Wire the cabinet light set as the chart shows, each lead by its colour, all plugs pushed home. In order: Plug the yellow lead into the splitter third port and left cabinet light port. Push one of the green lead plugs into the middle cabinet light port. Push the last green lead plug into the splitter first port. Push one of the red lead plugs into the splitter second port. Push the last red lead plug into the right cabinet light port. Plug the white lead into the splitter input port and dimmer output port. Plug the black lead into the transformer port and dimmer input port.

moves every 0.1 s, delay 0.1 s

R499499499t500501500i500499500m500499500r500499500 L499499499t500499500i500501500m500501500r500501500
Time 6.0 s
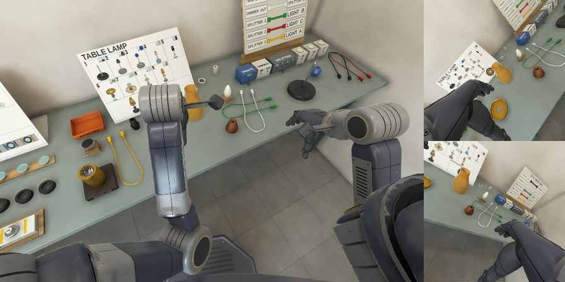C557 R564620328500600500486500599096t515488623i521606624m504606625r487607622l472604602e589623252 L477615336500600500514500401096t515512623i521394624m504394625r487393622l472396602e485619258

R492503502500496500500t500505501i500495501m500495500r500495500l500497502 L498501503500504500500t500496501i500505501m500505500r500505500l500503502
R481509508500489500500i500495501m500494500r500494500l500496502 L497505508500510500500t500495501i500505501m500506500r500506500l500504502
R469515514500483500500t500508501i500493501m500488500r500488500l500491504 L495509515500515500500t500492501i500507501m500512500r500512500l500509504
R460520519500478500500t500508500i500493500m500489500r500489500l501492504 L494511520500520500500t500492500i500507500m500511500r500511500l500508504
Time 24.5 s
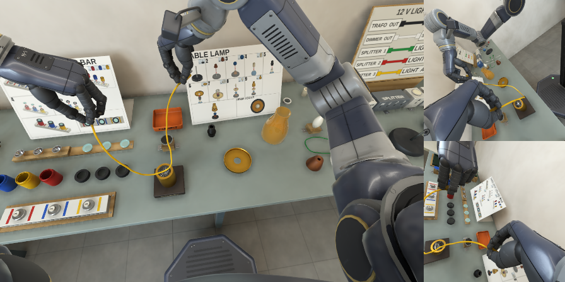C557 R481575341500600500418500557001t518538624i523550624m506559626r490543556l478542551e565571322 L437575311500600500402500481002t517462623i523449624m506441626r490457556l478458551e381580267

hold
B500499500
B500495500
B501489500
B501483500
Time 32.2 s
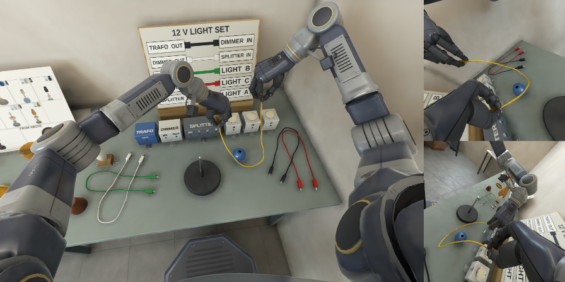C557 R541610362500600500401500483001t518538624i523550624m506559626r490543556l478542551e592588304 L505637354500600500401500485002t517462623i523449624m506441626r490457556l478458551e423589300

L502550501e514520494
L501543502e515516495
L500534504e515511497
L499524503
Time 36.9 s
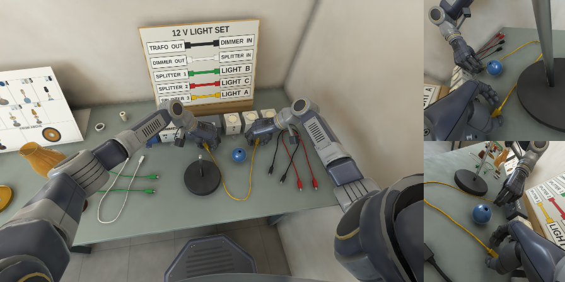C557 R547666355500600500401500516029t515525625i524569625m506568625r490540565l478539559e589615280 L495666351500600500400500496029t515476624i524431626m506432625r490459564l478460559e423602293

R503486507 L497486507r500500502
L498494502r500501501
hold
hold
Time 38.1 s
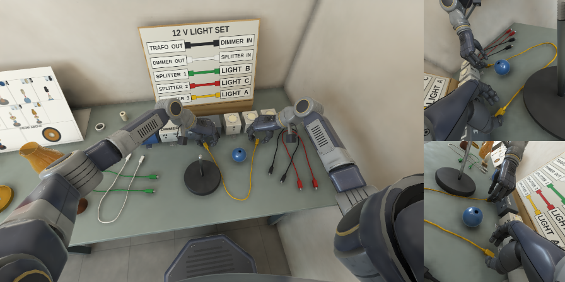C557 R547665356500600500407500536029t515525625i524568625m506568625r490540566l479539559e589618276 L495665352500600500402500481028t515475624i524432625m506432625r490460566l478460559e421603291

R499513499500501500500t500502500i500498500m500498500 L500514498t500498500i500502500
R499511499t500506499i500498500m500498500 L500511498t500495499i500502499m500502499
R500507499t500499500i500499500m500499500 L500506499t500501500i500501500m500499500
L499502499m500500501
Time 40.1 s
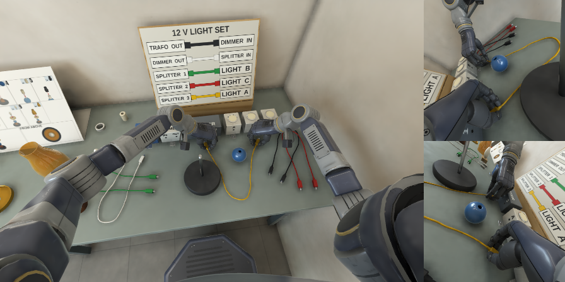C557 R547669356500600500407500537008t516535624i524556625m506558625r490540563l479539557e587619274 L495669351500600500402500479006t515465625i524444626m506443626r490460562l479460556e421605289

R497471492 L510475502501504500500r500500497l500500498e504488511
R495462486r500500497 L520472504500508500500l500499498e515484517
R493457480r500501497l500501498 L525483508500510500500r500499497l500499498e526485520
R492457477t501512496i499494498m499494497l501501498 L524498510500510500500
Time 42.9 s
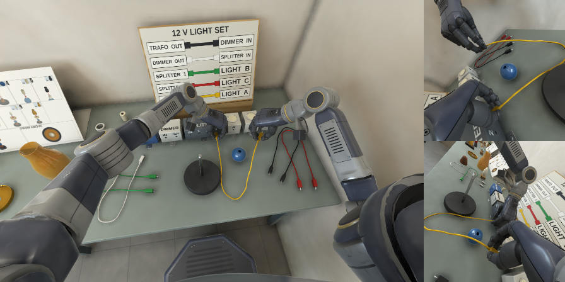C557 R542642345500600501407500537007t516535624i524556625m506558626r490543556l478542551e592618271 L504663361500600500400500502005t517463624i524444626m507442627r490457556l478459551e440595301

L494499511
L494499512
L495499511
L494498512
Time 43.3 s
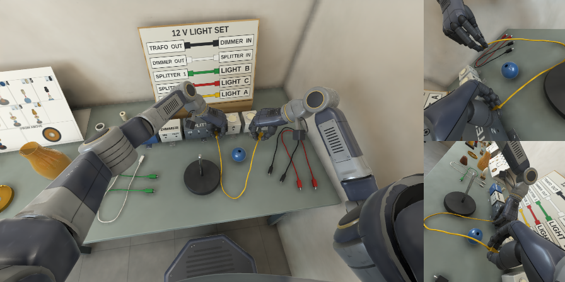C557 R542642345500600501407500537007t516535624i524556625m506558626r490543556l478542551e592618271 L504663363500600499400500502005t519462624i525442626m507442627r490457556l478459551e442595302

L494497514
L494497515
L499500500500500500500
hold
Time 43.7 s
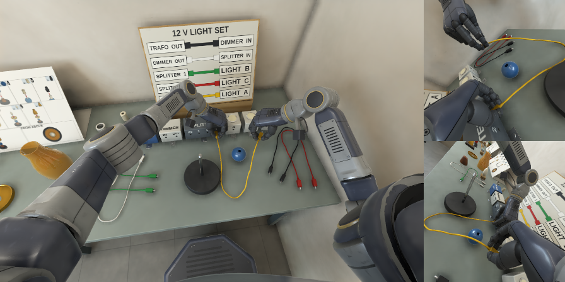C557 R542642345500600501407500537007t516535624i524556625m506558626r490543556l478542551e592618272 L504663364500600499400500503005t520462624i526442626m507441627r490457556l478459551e445593303

hold
hold
hold
L498500502
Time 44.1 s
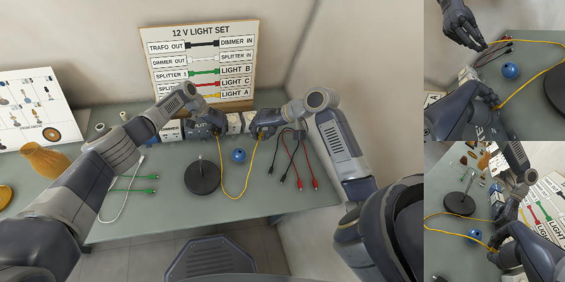C557 R542642345500600501407500537007t516535624i524556625m506558626r490543556l478542551e592618271 L505663362500600498400500503005t519462624i525443626m507442627r490457556l478459551e444594302

hold
L498500499
L499500497
L499500496
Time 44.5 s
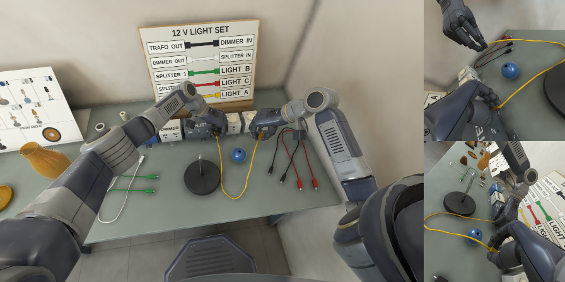C557 R542642344500600500407500537007t516535624i524556625m506558626r490543556l478542551e592618270 L505663362500600499400500503005t519462624i525443626m507442627r490457556l478459551e443594301

L499500495
L499500495t499484494i498511496m499511494r500499499
Lt499482493i497513496m499512494
Lt500479492i497513495m499514493
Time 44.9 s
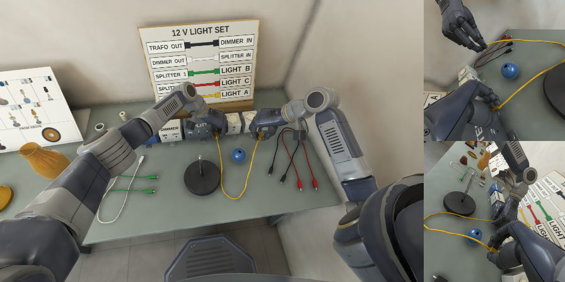C557 R542642344500600500407500537007t516535624i524556625m506558626r490543556l478542551e592618270 L505663361500600499400500503005t518463624i524444626m507442627r490457556l478459551e441595300

Lt500476491i497514495
hold
Lm498514493
Lt501475490
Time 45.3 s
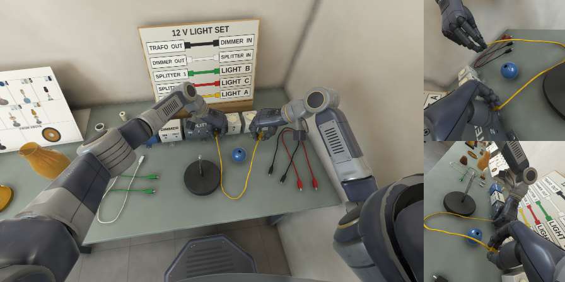C557 R542642344500600500407500537007t516535624i524556625m506558626r490543556l478542551e592618270 L505663361500600499400500503005t517464625i525445626m508443627r490456556l478459551e441595300

L499499498500500500500
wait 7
Lm499515493
Lt500480492i497510496m499511494r500501501l500500501
Lt499492497i499501498m499502497r500502503
Lt498505499i499492499m500494498r500504507l501502505
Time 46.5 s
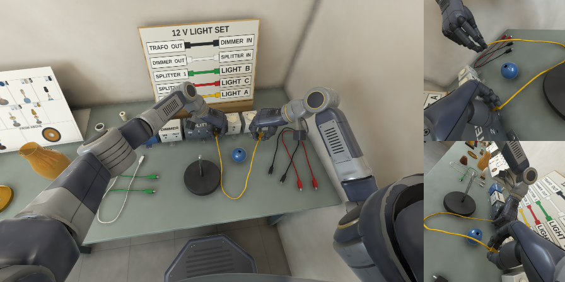C557 R542642344500600500407500537007t516535624i524556625m506558626r490543556l478542551e592618270 L505663361500600499400500502005t517464625i525445626m507443627r490457556l478459551e441595301

Lt498508500i500490500m500492499r500502506l500502504
Lt498509500i499490500m500493499l500501503
Lt499506500i499495500m500496500r500500502l500500502
Lt500502500i499499500m500499500r500500502
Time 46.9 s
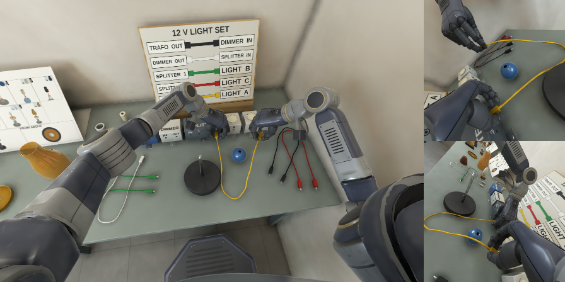C557 R542642344500600500407500537007t516535624i524556625m506558626r490543556l478542551e592618270 L505663361500600499400500503022t515472624i524434625m506435625r490460563l478460556e441595301

Lt500499500r500500502l501500502
L499494498r500500502
L499486496r500500502l500500502
L495474494
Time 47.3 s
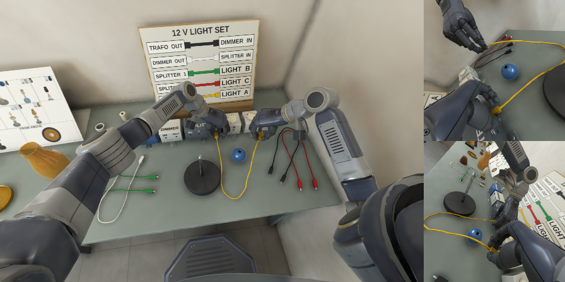C557 R542642344500600500407500537007t516535624i524556625m506558626r490543556l478542551e592618270 L505661361500600499400500503022t515472624i523434625m506434625r490460565l479460558e441595301

L489464494
R494499501500496500500 L477464495t500501500
R488500504500490500500 L464471494i500499500m500499500l501501501e467494496
R483502508500484500500 L455481493e465497491
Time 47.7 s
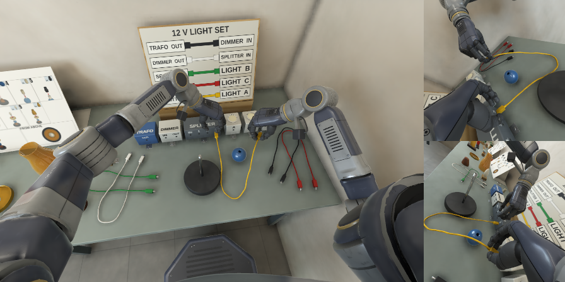C557 R541642345500600500406500533007t516535624i524556625m506558626r490543556l478542551e592617271 L497647359500600500400500502023t515472624i523434626m506434625r490460566l478460559e430594300

R478504511500480500500 L451489493t500501500e468501487
R476509512500478500500t501513496i498494498m499493497 L450495493t500501500i500499500m500499500e471503486
R476514511500477500500t501514495i498493498m499492497 L450498492t500502500i500499500m500499500e473503485
R479524509501479500500t501516494i498492497m499491496 L450498492m500499500e475501485
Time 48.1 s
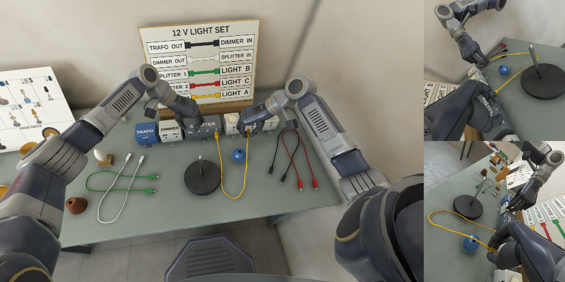C557 R532645350500600500400500502007t516535624i524556625m506558626r490543556l478542551e591612284 L476643356500600500400500502025t515473624i523433626m506433625r490460566l479461560e415594294

R484535507501483500500 L450498492i500499500m500499500e478501485
R489535509500488500500 L457498493e483500488
R493529513500493500500 L467498495e488498492
R495518514501496500500t501515495m500492496r500501500 L480499496
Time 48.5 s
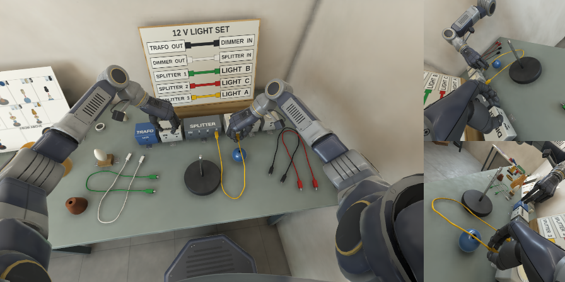C557 R526659355501600500402500479006t516536624i523555625m506558626r490543556l478542551e584609294 L456643354500600500400500502027t515474624i523432626m506432625r490460566l479461560e405595287

R497508511t501511496i499494498m500494497
R499502507
L501499499
hold
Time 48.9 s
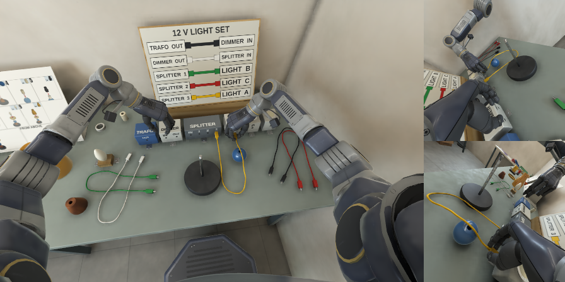C557 R524663359501600500403501477007t516535624i524555625m506558625r490543556l478542551e579607299 L453643353500600499400500503027t515474624i523432626m506432625r490460566l479461560e403595285

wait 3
R501499499
L501500499
hold
hold
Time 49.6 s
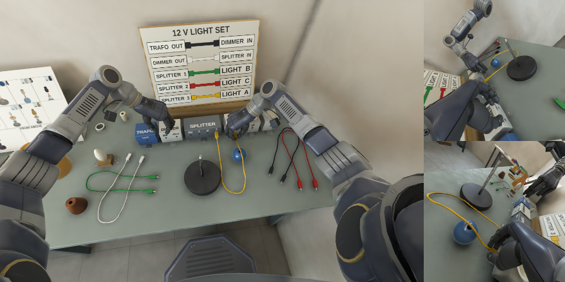C557 R525663359501600500403501477007t516535624i524555625m506557625r490543556l478542551e579607299 L453643353500600499400500503027t515474624i523432626m506432625r490460566l479461560e403594285

Rt501512496
R500500500t501516495i498493497m500492496
R499501502i498492497
R498500503t501517494
R499499504
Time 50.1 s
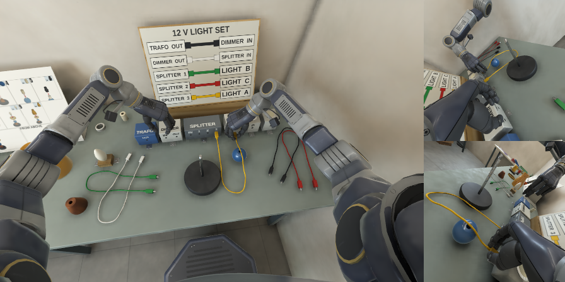C557 R524664360501600500403501477006t516535624i523555625m506557625r490543556l478542551e579607300 L453643353500600499400500503027t515474624i523432626m506432625r490460566l479461560e403595286

R500499503
R501498501
R501498501
R501498503
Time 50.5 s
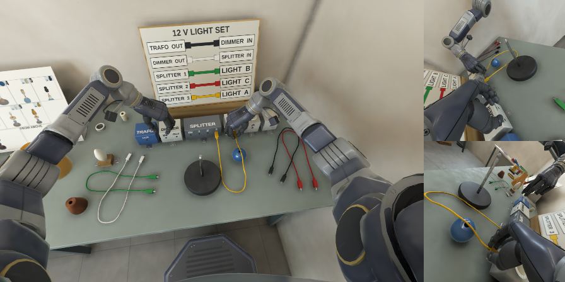C557 R524663362501600500403501477006t516536624i523555625m506558625r490543556l478542551e578606301 L453643353500600499400500503027t515474624i523432626m506432625r490460566l479461560e403595286

R500499504m499491496
R500499505t502519493i498491496m499490495
R501498506t502521492i498489496m499489495
R501498507t502522491m499488494
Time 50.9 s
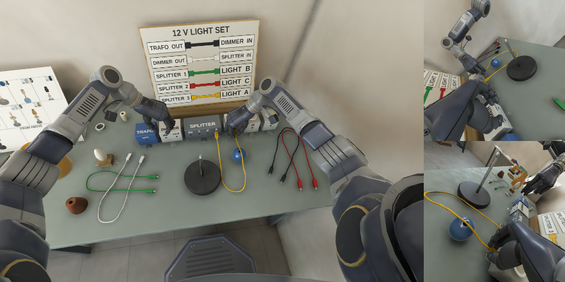C557 R524663363501600500403500477006t516536624i523556625m506558626r490543556l478542551e577605303 L453643354500600499400500503027t515474624i523432626m506432625r490460566l479461560e403595286

R501499508
R501498508
R501498508
R501498509
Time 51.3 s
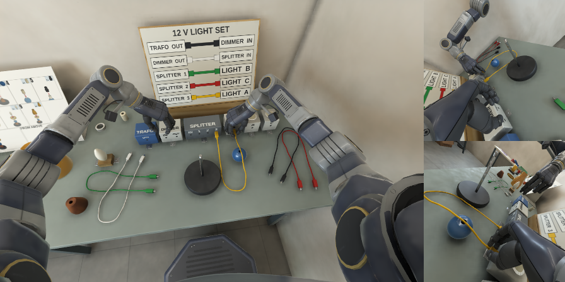C557 R524663365501600499403500476005t517537624i525557626m506559626r490543556l478542551e576604304 L453643354500600499400500503027t515474624i523432626m506432625r490460566l479461560e403595286

R500498511
R500498513
R500497514
R500501500500500500500
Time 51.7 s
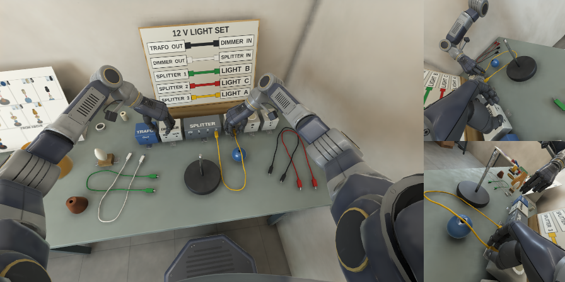C557 R524663366501600498403500475006t519538623i526558626m506559626r490543556l478542551e573603307 L453642354500600500400500502027t515474624i523432626m506432625r490460566l479461560e403595287

hold
R500500501
hold
hold
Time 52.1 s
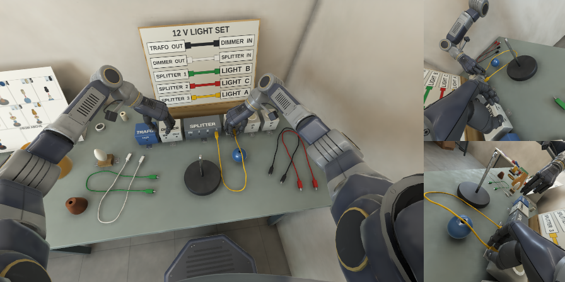C557 R524663365501600497403500475005t518538623i525557626m506559626r490543556l478542551e574603305 L453643354500600499400500503027t515474624i523432626m506432625r490460566l479461560e403594286

hold
R500500500
R501500498
R501500496
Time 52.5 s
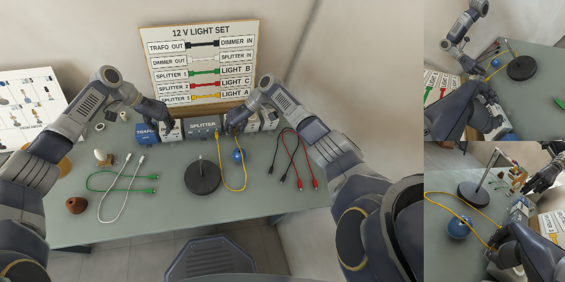C557 R524663364501600498403500475005t518538623i525557626m505559626r490543556l478542551e574604305 L453643354500600499400500503027t515474624i523432626m506432625r490460566l479461560e403595286

R501500495
hold
hold
hold
R500499498500500500500
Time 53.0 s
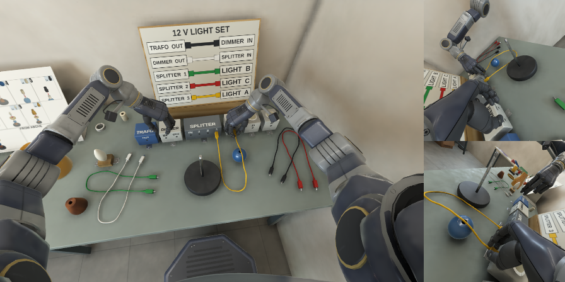C557 R524663364501600499403500476005t517537624i524557626m505559626r490543556l478542551e576604303 L453643353500600499400500503027t515474624i523432626m506432625r490460566l479461560e403595285

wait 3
Rt501519492i497489495m500488494
Rt500510496i498495497m500494497r500499502l500500502
Rt499498500i500504499m501503499r500498506l501497505
Rt499492501i500508500m501507500l501498506
Rt499491501i500509500m501507500r500499504l500499504
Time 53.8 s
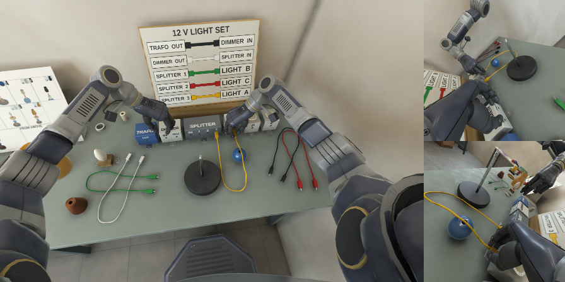C557 R524663364501600498403500476011t516535624i524560625m506562625r490541561l479539555e576604303 L453643353500600499400500503027t515474624i523432626m506432625r490460566l479461560e403595285

Rt499492501r500500502l500500502
Rt499497500i500502500m500501500r500500502l500500502
Rr500500502
R500496498r500500502 L496499496
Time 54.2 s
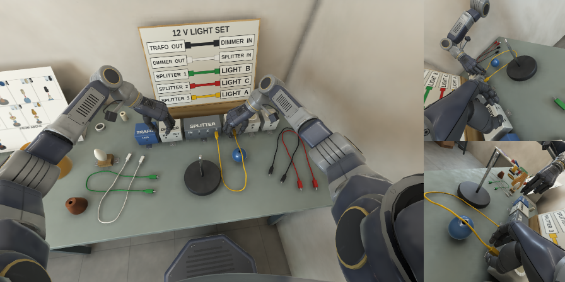C557 R524663363501600498403500476023t515528624i523566625m506566625r490541563l478540558e576604303 L453643353500600499400500503027t515474624i523432626m506432625r490460566l479461560e403595285

R501489496r500500502l501500501 L485499488
R501479494500502500500 L474499480
R497465493500506500500r500499501l501500501 L464499473
R494456493500510500500r500499501 L457499469e478505469
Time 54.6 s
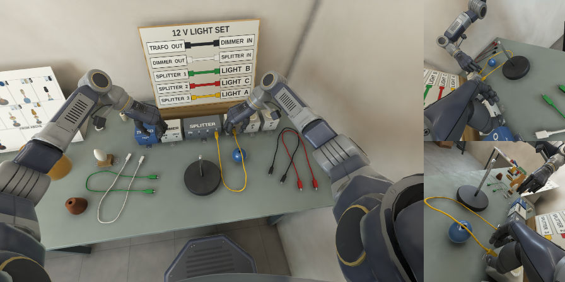C557 R524657362501600498402500478022t515528624i523565625m506565625r490541565l479539559e578605302 L445643347500600500400500502027t515474624i523432626m506432625r490460566l479461560e399596280

R491452492500513500500 L455499468e479503468
R487453489500516500500 L459498471e483502472
R479459483500520500500 L468499477e488501478
R471468477500522500500 L478499484
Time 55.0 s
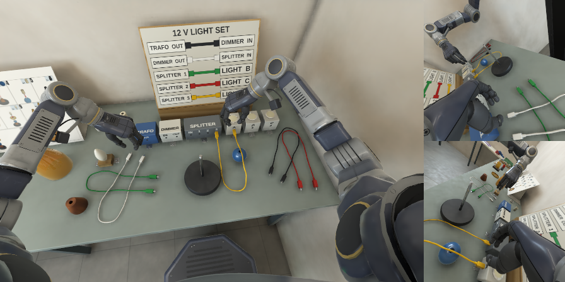C557 R519636358501600499400501500022t515528624i523565625m506565625r490540566l479539559e583604300 L426642335500600500400500502027t515474624i523432626m506432625r490460566l479461560e390599266

R464479473500523500500e499508493 L490499492
R460489470500523500500t500499500i500501500m500501500
R459496469500523501500
R459499469499522501500
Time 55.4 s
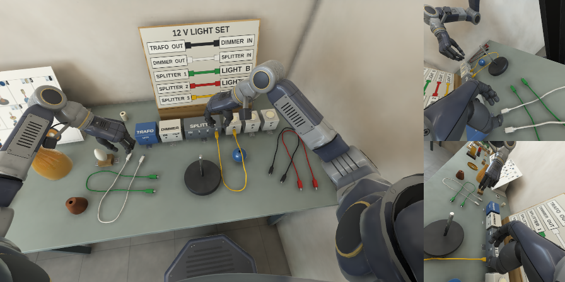C557 R503628347501600500406501534023t515528624i523566625m506566625r490540566l479539559e583608296 L422642332500600499400500503027t515475624i523432626m506432625r490460566l479461560e388599262

R458499468499522501500
R458500468500522500500t501499500i500501500m500501500
R459500469500522500500
R459499469500522500500
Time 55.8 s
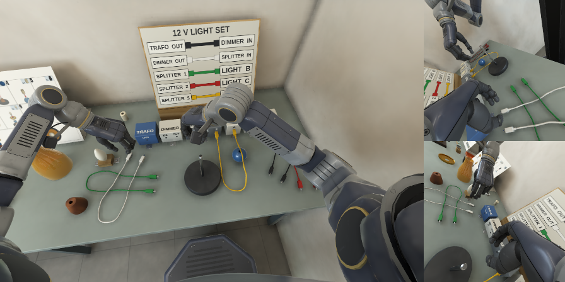C557 R484629333500600499422501563025t515527624i523567625m506567625r490540566l479539559e573613297 L422642332500600499400500503027t515475624i523432626m506432625r490460566l479461560e388599262

R459500469500522500500e456497515
R459500469501522500500t500499500i500501500m500501500
R459501469501522500500
R460505469500522500500
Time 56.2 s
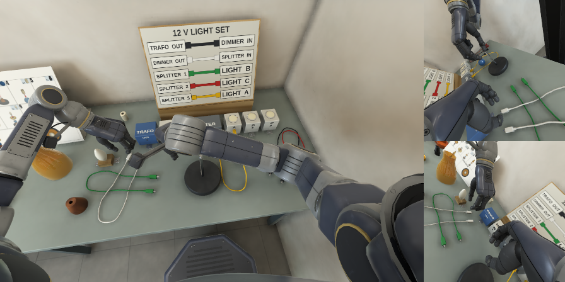C557 R466629320500600500447500585027t515526624i523568625m506568625r490540566l479539559e553613302 L422642332500600499400500503027t515474624i523432626m506432625r490460566l479461560e388599262

R462514470500523500500
R466524474500522501500e453498488
R474535479500520501500e466502485
R482543485500518500500
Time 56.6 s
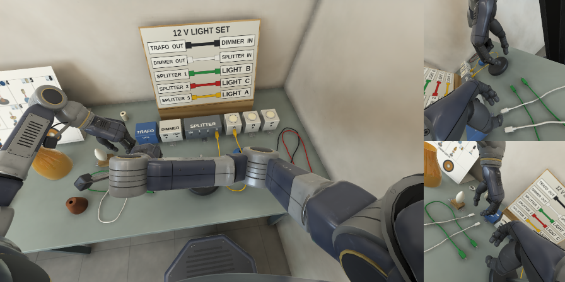C557 R450637308500600500478500598028t515526624i523568625m506568625r490540566l479539559e530611300 L422642332500600499400500503027t515474624i523432626m506432625r490460566l479461560e388599262

R489548489500515500500
R493546493500513501500
R495536495500510501500
R497524496500506500500
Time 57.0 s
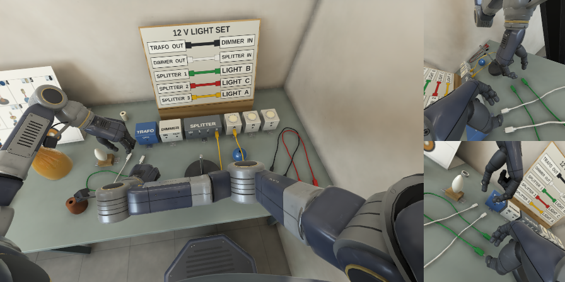C557 R445657304500600500501500600028t515526624i523568625m506568625r490540566l479539559e522615292 L422642332500600499400500503027t515474624i523432626m506432625r490460566l479461560e388599262

R499511498500503500500
R501503499
hold
hold
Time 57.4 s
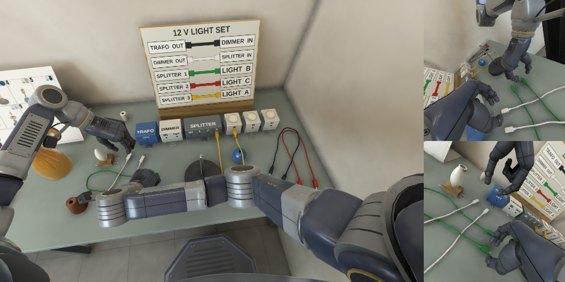C557 R444662304501600500505500600028t515526624i523568625m506568625r490540566l479539559e520616289 L422642332500600499400500503027t515474624i523432626m506432625r490460566l479461560e388599262

hold
hold
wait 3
R497507502501500501500
R493515505t500502500i500498500m500498500
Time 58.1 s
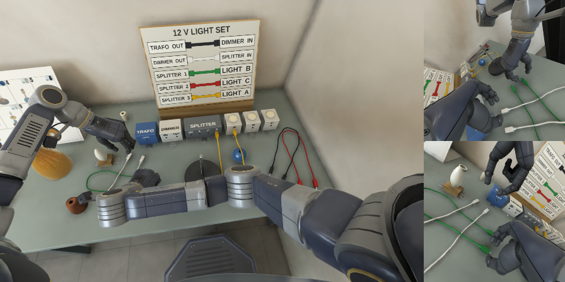C557 R444662304500600500505500600028t515526624i523568625m506568625r490540566l479539559e520616289 L422642332500600499400500503027t515475624i523432626m506432625r490460566l479461560e388599262

R494518504t500504499m500498499e494497499
R496515503t500502500m500498500
R498510501t500504499i500498499m500498499
R500506500t500501500i500497500m500498500
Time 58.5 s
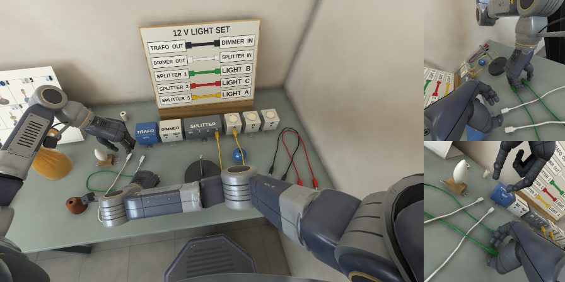C557 R441670306500600500505500600023t515528624i523566625m506566625r490540566l479539559e518615289 L422642332500600499400500503027t515475624i523432626m506432625r490460566l479461560e388599262

Rt500503500i500496500m500496500
R501500499t500502501
Ri500496500m500496500
Rt500503500i500496500m500496500
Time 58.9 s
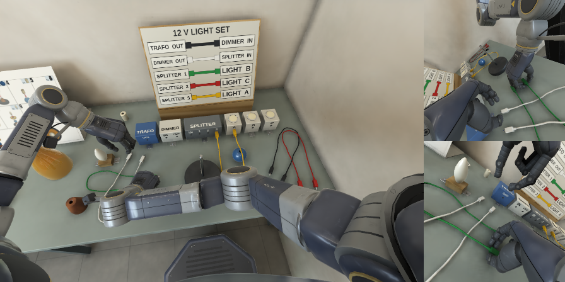C557 R441671306500600500505500600016t515531624i523562625m506562625r490540566l479539559e518615288 L422642332500600499400500503027t515475624i523432626m506432625r490460566l479461560e388599262

Rt500504500i500496500m500496500
Rt500505500i500496500m500496500
Ri500496500m500495500
Rt500500499i500496500m500501500
